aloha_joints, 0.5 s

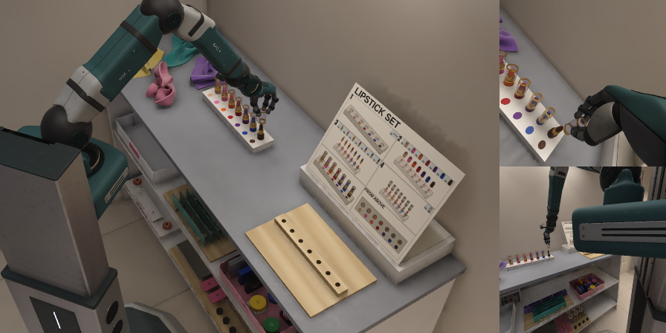R joints 29 49 98 -5 0, 612 -286 149, 1 -1 -100, 88 -48 1, 14, tips 15 33 124, 24 61 125, 5 62 125. Torso joints 779. Base. Camera -798 -753 1401, 66 24 -71, 35 -94 1
[0.503, 0.864, 1.707, -0.085, -0.004, 0.15, 0.015, 0.033, 0.124, 0.024, 0.061, 0.125, 0.005, 0.062, 0.125, 0.779, 0.000, 0.000, 0.000]

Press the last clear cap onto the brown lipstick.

[0.490, 0.890, 1.687, -0.095, 0.002, 0.00, 0.016, 0.051, 0.118, 0.023, 0.054, 0.122, 0.006, 0.052, 0.121, 0.779, 0.000, 0.000, 0.000]
